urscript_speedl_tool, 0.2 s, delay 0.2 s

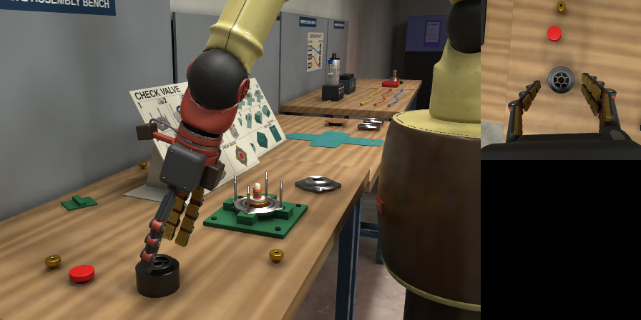R -122 318 664, -33 94 9, 27 0 96, 92. Base. Camera 390, 0 26 97, 100 0 0

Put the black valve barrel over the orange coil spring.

speedl(in_tool([-0.001, 0.003, 0.062, 0.00, 0.00, 0.00]), a=5)
rq_move(77)
set_base([0.000, 0.000, 0.00])
